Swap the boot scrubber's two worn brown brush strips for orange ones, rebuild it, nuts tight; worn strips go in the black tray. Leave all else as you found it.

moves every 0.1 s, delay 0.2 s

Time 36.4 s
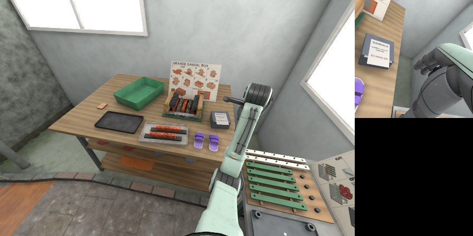C540 R581614386500600500553500585115t519487648i527625649m505626650r484626645e547627314 E532541

hold
E494501
E477504
E452509
E424514
E397519
E373524
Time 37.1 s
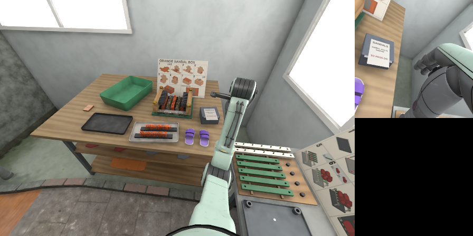C542 R554614397500600500537500593115t519487648i527625649m505626650r484626645e532627320 E522543

E354527
E341530
E334531
E333531
E338530
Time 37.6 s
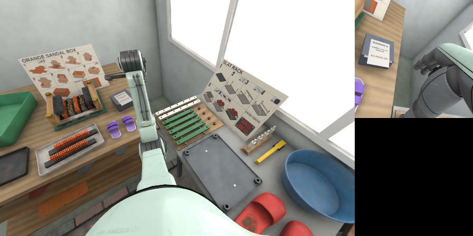C550 R437612394500600500469500595115t519487648i527625649m505626650r484626645e470625321 E482550

E349528
E366525
E389521
E415516
E445510
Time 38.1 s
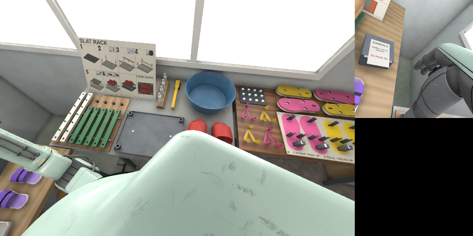C559 R342610296500600500409500540115t519487648i527625649m505626650r484626645e419623271 E434559

hold
hold
hold
hold
hold
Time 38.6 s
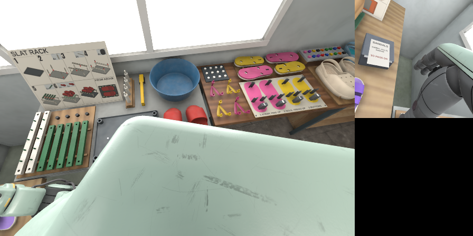C561 R333610255500600500401500517115t519487648i527625649m505626650r484626645e413622250 E420562

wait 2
E506499
E522497
E546494
E575491
E602487
E627484
E645481
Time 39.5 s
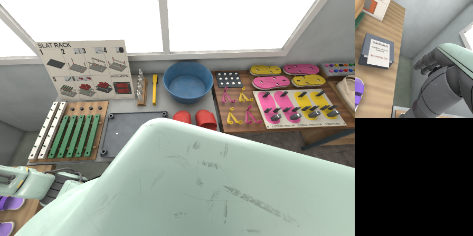C560 R341610291500600500407500538115t519487648i527625649m505626650r484626645e418622269 E433560

E659479
E665478
E665479
E659480
E646481
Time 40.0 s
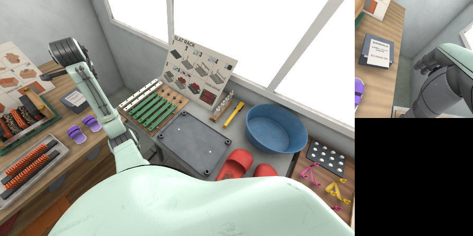C554 R431611393500600500465500594115t519487648i527625649m505626650r484626645e467624321 E480554

E627483
E603487
E575490
E544494
hold
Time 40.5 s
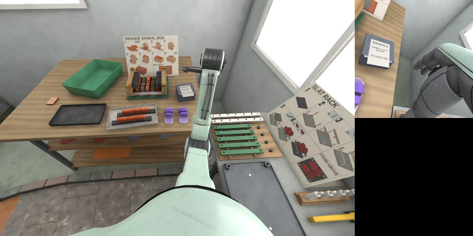C548 R553612400500600500536500593115t519487648i527625649m505626650r484626645e531625322 E522549

hold
hold
hold
hold
hold
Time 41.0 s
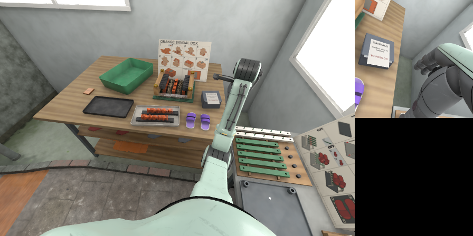C547 R570613393500600500546500589115t519487648i527625649m505626650r484626645e541625319 E528548

hold
R500496500e500497500
R500490500e500490500
R500483500e500483500
R500478500e500479501
R500475500e501477502
R500476500e501477502
R500479500e500479500
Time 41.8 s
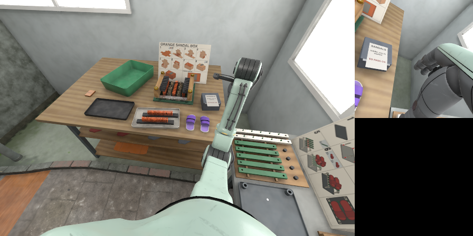C547 R570611393500600500546500589115t519487648i527625649m505626650r484626645e541623319 E528548

R500479500e500479500
R500480499e500480500
R500480500e500481500
R500481500e500481500
R500481500e500481499
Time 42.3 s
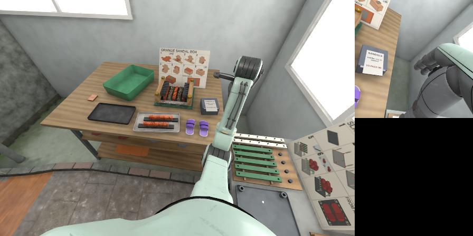C547 R570611393500600500546500589115t519487648i527625649m505626650r484626645e541624319 E528548

R500483500e499482498
R500486500e498484497
R500493500e499491498
hold
hold
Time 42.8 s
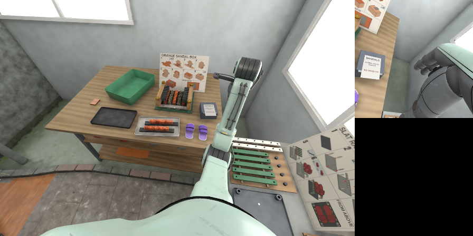C547 R570612393500600500546500589115t519487648i527625649m505626650r484626645e541625319 E528548

R500499500
hold
hold
B500500502
B501500507
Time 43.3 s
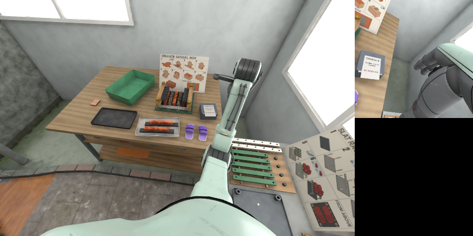C547 R570613393500600500546500589115t519487648i527625649m505626650r484626645e541625319 E528548

B502500514
B502500521
R499500501 B502500527
B503500533
B504500539
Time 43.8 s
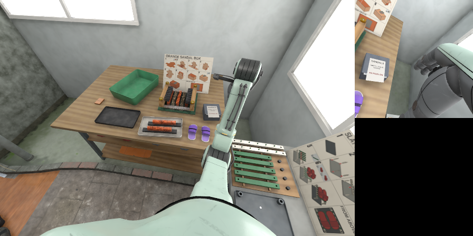C547 R570613393500600500546500589115t519487648i527625649m505626650r484626645e539625319 E528548

R499500500 B504500544
B505500548
R499500500 B505500552
B506500556
B506500560
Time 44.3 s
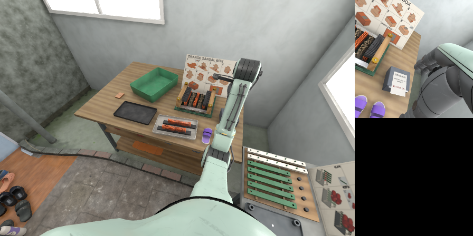C547 R570613393500600500546500589115t519487648i527625649m505626650r484626645e540625319 E528548

B506500563
B506500566
R499499500 B507500567
B507500567
B507500567
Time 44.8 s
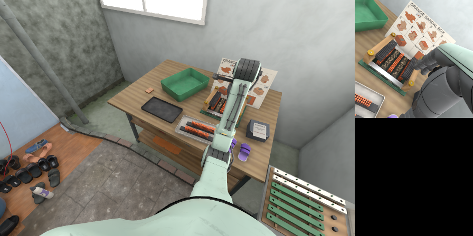C547 R570613393500600500546500589115t519487648i527625649m505626650r484626645e540625319 E528548

B507500567
B507500567
B506500565
B506500562
B506500560
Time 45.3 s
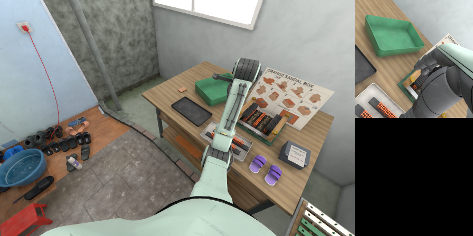C547 R569612394500600500546500589115t519487648i527625649m505626650r484626645e540625319 E528548

B506500557
B505500552
B505500547
B505500542
R501500499 B504500537
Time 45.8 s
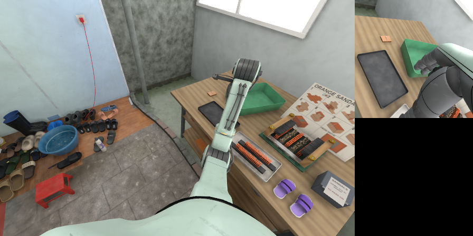C547 R569613393500600500546500589115t519487648i527625649m505626650r484626645e540625319 E528548

B503500532
B503500526
B502500519
R501500500 B501500512
R502500499 B501500506
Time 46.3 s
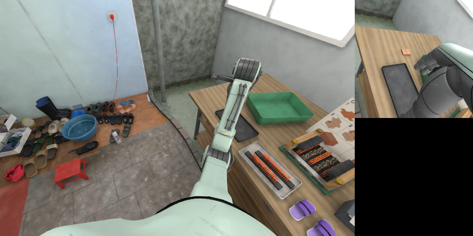C547 R570613393500600500546500589115t519487648i527625649m505626650r484626645e540625319 E528548

B501500500
B503500492
B507500484
B511500477
R502501501 B514500471
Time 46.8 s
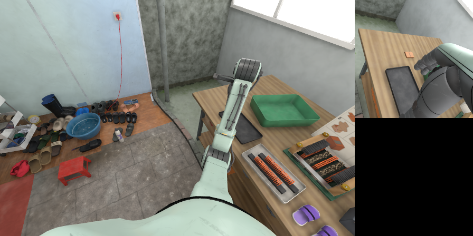C547 R570612393500600500546500589115t519487648i527625649m505626650r484626645e541625319 E528548

B517500465
B519499459
B522499453
R501500499 B524499449
R502500500 B526499445
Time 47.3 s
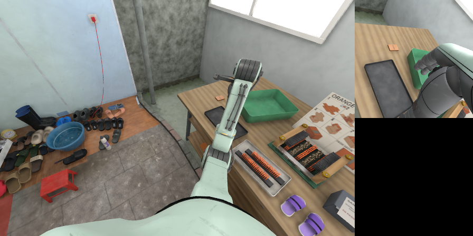C547 R570613393500600500546500589115t519487648i527625649m505626650r484626645e543625319 E528548

B528499441
B530498438
B531498434
B531498434
B531498435
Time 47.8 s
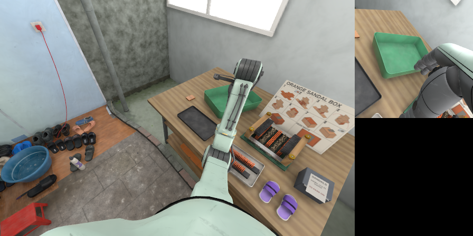C547 R571612393500600500546500589115t519487648i527625649m505626650r484626645e541625318 E528548

B530498435
B530498436
B529498438
B528498440
B527498444
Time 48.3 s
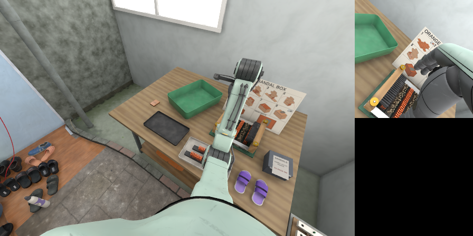C547 R571612393500600500546500589115t519487648i527625649m505626650r484626645e541625318 E528548

B525498449
B522499454
B519499460
B516499464
B513499470
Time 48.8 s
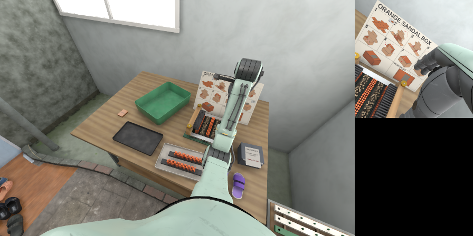C547 R570613393500600500546500589115t519487648i527625649m505626650r484626645e541625318 E528548

R499500500 B510499477
B507499484
R497499500 B504499491
hold
hold
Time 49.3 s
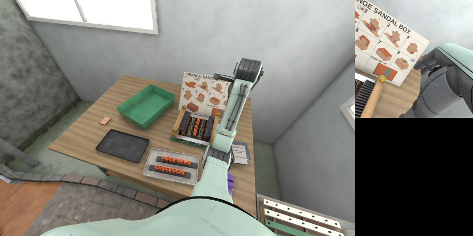C547 R570613393500600500546500589115t519487648i527625649m505626650r484626645e541625318 E528548

hold
hold
hold
hold
hold
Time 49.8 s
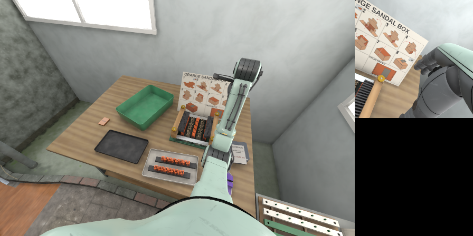C547 R570612393500600500546500589115t519487648i527625649m505626650r484626645e541625319 E528548

B500500500
Ri499500500m500492500r500498500
Ri496500500m500469494r500477500
Ri494500499m501440472r501439484
Ri494500499m502438446r502426449
Rr502449438
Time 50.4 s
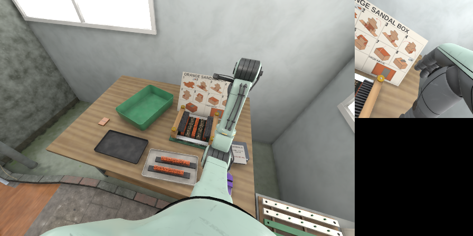C547 R570612393500600500546500589109t519487648i525625649m505606647r484613646e541625319 E528548

Rr502482451
Rm501497492r501498483
Rm501499493r501500494
hold
R496502500500499500500t500502501i499491502
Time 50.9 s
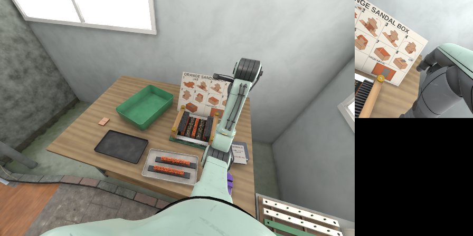C547 R570612393500600500546500589083t520487647i520625648m508553594r487548583e541625319 E528548

R487507499500495500500t500506501i499487502
R476514499500491500500t500509501i500485501
R464521499500487500500t500511501i500488500
R455526499500484500500t500509501i500489500
R452528499500483500500t500506499i500490500
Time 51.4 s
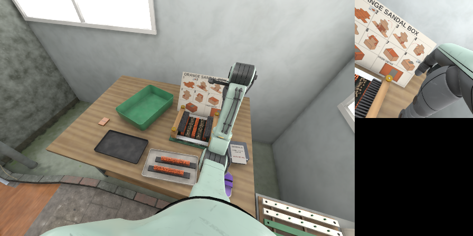C547 R562617393500600500537500593070t520493648i520610650m508553590r487548580e538628317 E528548

R451529498500483501500t500505498i500489500
R452529498500482501500t500507499i500489500
R452529499500482501500t500509500i500489500
R452528499500483501500t500510500i500489500
R452529498500483500500t500511500i500495500
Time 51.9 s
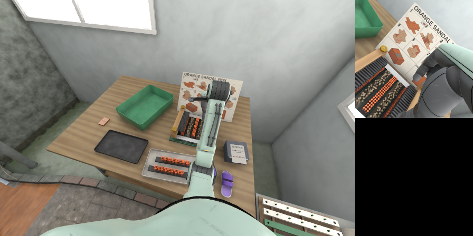C547 R536633392500600500505500600049t520506649i519594650m508553590r487548580e526640308 E528548

R451529498500482500500t500512500i500496500
R452528498500482501500t500512500
R455526499500484501500t500511500
R461524499500486501500t500506499i501490498m500500499r500500499
R471517499500489501500t500499500i500499500m499500500
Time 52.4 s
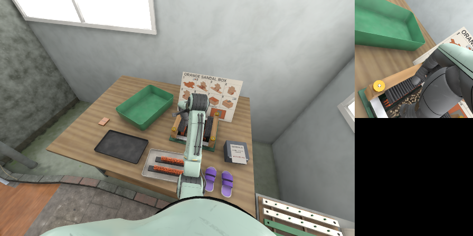C547 R509649391501600500471500596028t520522649i520586650m508553590r487548580e516647300 E528548

R483510499500493501500t500500501
R494504500t500506500i500497500
R499501500t502521495i503482495m500500497r500500497
Rt500501499i500502500m501500500r500500501
Rr500500501
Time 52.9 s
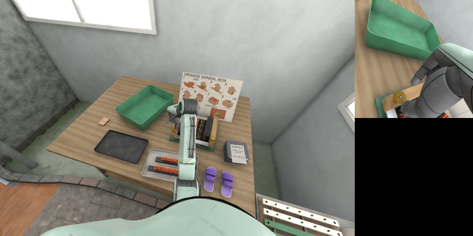C547 R498655391500600500458500591019t520528649i520581650m507552589r487548579e512649296 E528548

R500500500500503500500m500500502
R500501500500510500500i499505501
R500502500500518500500t500499501
R500503499500525500500
R499504500500530500500
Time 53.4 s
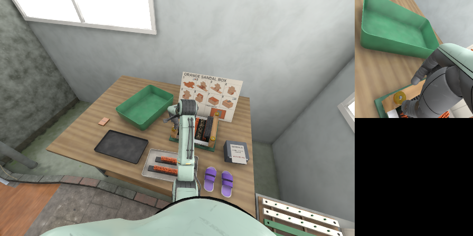C547 R498656390500600500472500596022t519527648i520585650m508552589r487548580e510650294 E528548

R499504500501532500500
R499504500500533499500
R500504500500533499500
R499504500500532499500
R499504500500532500500
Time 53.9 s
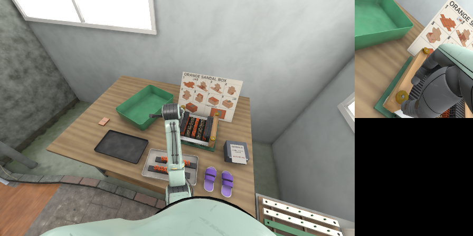C547 R497658390499600500526500596022t519528649i520585650m508552590r487548580e504651291 E528548

R499503500500528500500
R500503500500520499500
R500502500500513499500
hold
R500500500499501500500
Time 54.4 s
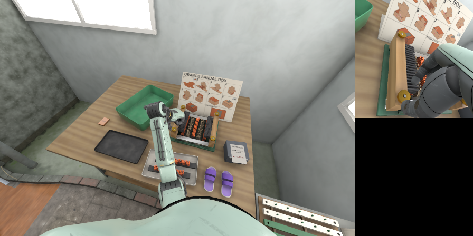C547 R497660390500600501569500572022t519528649i520585650m508552590r487548580e498649294 E528548

hold
hold
R500508500
R500516500
R501517500500499499500
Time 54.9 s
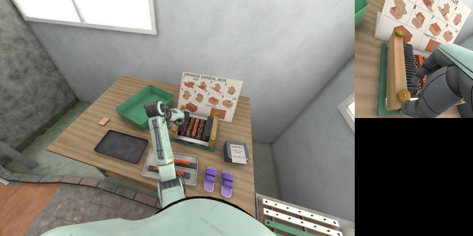C547 R497660390500600500571500570022t519528649i520585650m508552590r487548580e497649295 E528548

R501514500
R500508500500500500500
hold
hold
R500500500t500503500i500498500
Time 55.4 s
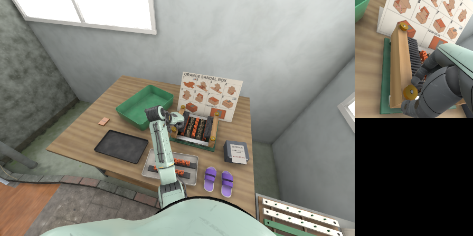C547 R497667390500600500571500571022t519528649i520585650m508552590r487548580e498650292 E528548

Rt500506500i500495500
R500501500t500506500i500495500
Rt500505500i500494500
Rt500505500i501494500
Rt500500499i501494500
Rt500499500i501494500
Rt501508498i501492498
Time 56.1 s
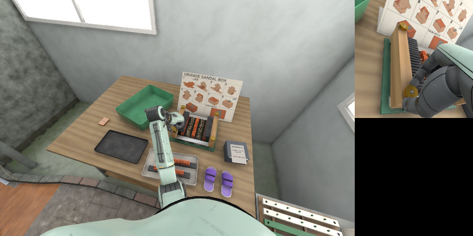C547 R497667391500600500571500570013t520534649i521579651m508552589r487548580e498650292 E528548

Rt502522494i503480493m500500497r500500497
Rt503534488i505470487m500500496r500500496
R500500499500499500500t504536486i506467486
R500500499500494500500i506467486m500500496r500500496
R500500499500488500500m500500496
R500500500500483500500r500500497
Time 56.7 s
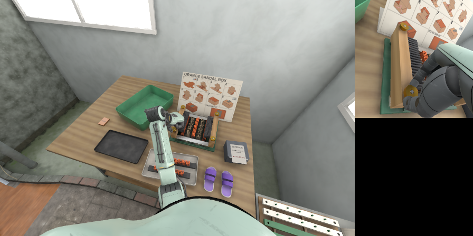C547 R497667390500600500570500572009t519536648i521576650m508553586r487548576e498650292 E528548

R500500500500479500500m500500496r500500497
R500500500500473501500
R500500500500468501500m500500496r500501497
R500500500500467500500
R500500500500467500500m500500497r500501497
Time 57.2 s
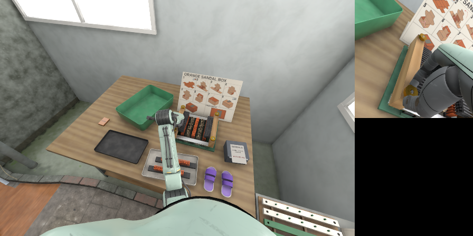C547 R497667390500600500529500596009t520536648i521576650m508553580r487549571e504653287 E528548

R500500500500467501500
R500500500500468501500m500501498r499501498
R500500500500468500500
R500500500500467500500
R500500500499466500500
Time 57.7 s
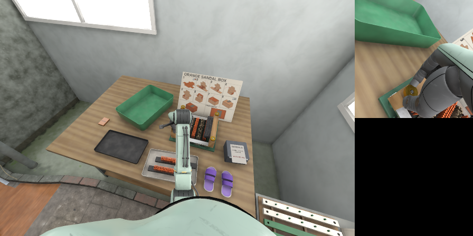C547 R497667390500600500473500596010t520536648i521576650m508553576r486550568e509653287 E528548

R500500500499467501500
R500499500500479501500
hold
hold
hold
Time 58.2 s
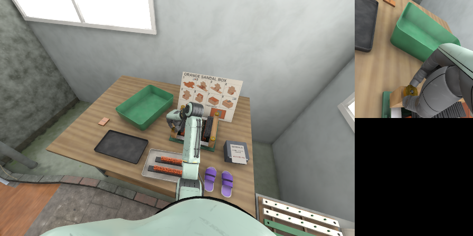C547 R497667390500600501429500571010t520536648i521576650m508554576r486551568e514649296 E528548

hold
R499500500t501518495i503483495r500501500
R498499501t499500500i500499500r500500501
R498499502t500499500i500501500r500499500
R498500504500501500500r500499500
R502500513500507500500t501501500i500501500
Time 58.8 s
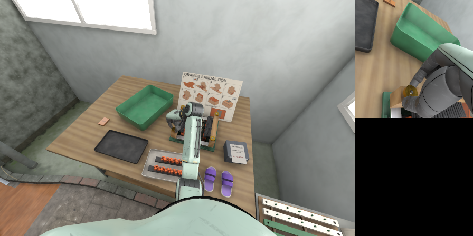C547 R497667391500600500429500571013t520534649i521576650m508554576r486551568e514649296 E528548

R505500523500514500500t500502499i500502500
R500500529500517500500t498501499i499505500m500500501
R490500527500517500500t499503498i499505500m500501504r500499506
R479500514501517500500t501503499m500499505r501498507
R475500498501518499500m500499509r501498508
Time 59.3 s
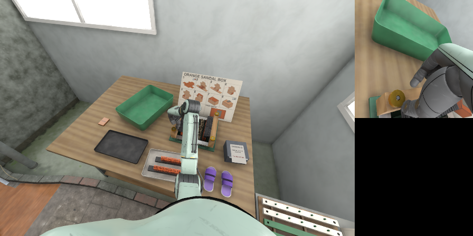C547 R497667400500600499445501584020t518528649i520580650m508554576r486550568e513647300 E528548

R485499483501518499500m500499506r500500506
R500499475501517500500m500501505r500500505
R512500477500517500500t500499501m500500503
R520501484500517500500t498495501m500500503
R525501494500517500500t496494501
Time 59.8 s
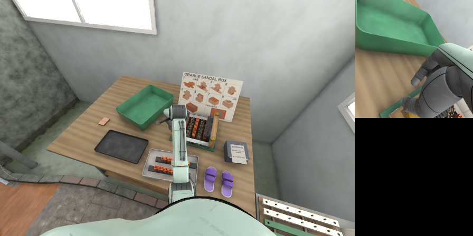C547 R491667395500600500475500597015t522534648i520583650m508553585r487548578e508651293 E528548

R527501504499516500500m500500502
R520500515499509499500t494500500m500500502
R510500522
R496500523500500500500t498504500
R485499519t501505500
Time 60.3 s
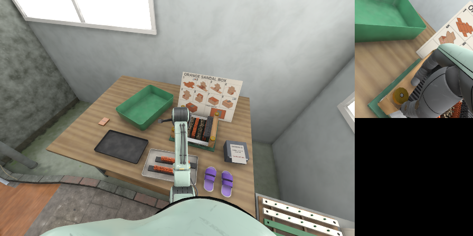C547 R502667396500600500500500600024t517525649i520583650m508553589r487548579e508652290 E528548

R478499507
R475500494t506503500
R481501483t508499500
R493502476t507494501
R506502476t504490501
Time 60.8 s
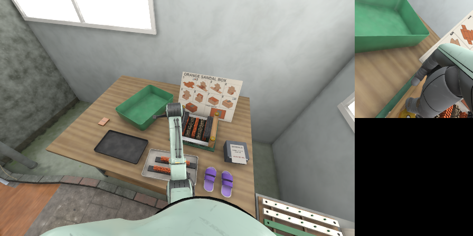C547 R493667400500600500500500600012t516537648i520583650m508553589r487548579e506649295 E528548

R516501482t500489502
R522501493t497490501
R522501505t494494501
R516500515t494499500
R508500521t495503499
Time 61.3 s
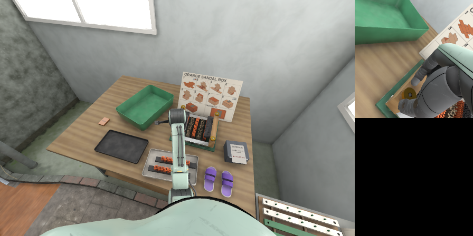C547 R499667393500600500500500600024t524524649i520583650m508553589r487548579e507653288 E528548

R495500521t498506499
R484499518t500508499
R477499507t504509500
R474500493t508507500
R481501481t509501501
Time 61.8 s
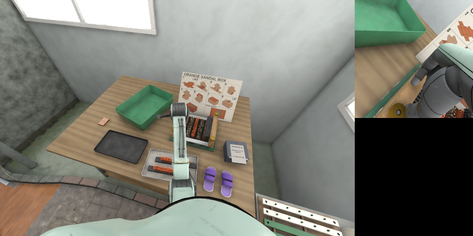C547 R498667402500600500500500600021t512528648i520583650m508553589r487548579e507649296 E528548

R493502475t508496501
R507502477t504492502
R517501483t500491502
R522501494t497492501
R523501505t493494501
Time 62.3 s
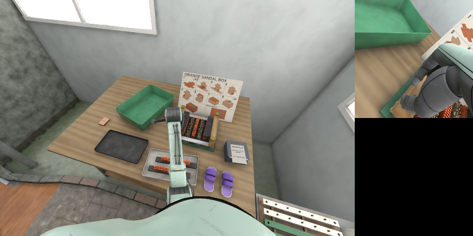C547 R495667394500600500500500600014t526534648i520583650m508553589r487548579e506652290 E528548

R517501516t492499500
R507500522t493504499
R494500521t496508499
R483500517t500509499
R476500505t504508499
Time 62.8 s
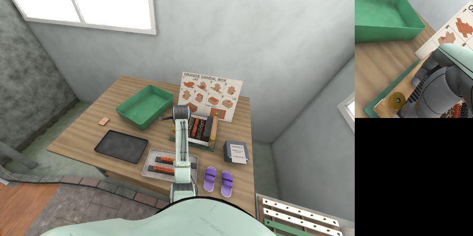C547 R501667400500600499500501600025t514523649i520583650m508553589r487548579e508650294 E528548

R475500492t508505499
R483501481t508499500
R495502475t507495501
R508502477t503491502
R518501484t500492502
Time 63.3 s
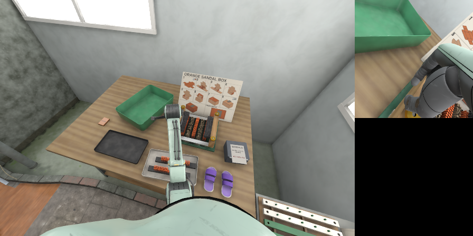C547 R493667398500600500500500600011t521538647i520583650m508553589r487548579e505650293 E528548

R522501496t497494502
R521501507t496498501
R514500517t496501500
R505500522t497504499
R492500520t500505499
